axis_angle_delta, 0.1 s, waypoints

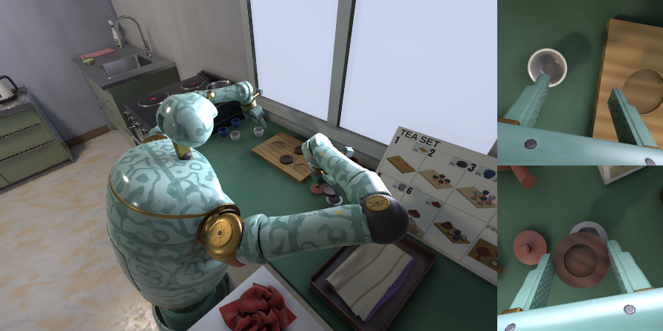R 548 -202 880, 34 -5 -94, -15 -99 0, 58. L 648 316 879, 34 -3 -94, -4 -100 2, 66. Base. Camera 13 -567 1519, 40 66 -64, 80 -59 -12

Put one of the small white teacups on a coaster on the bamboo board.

right position: 1.4 6.7 -0.4; rotation: 0.01 -0.01 1.00 7.5; gripper: 4.8
left position: 0.4 1.5 -0.1; rotation: 0.08 -0.06 1.00 0.5
base: 0.0 0.0 0.0
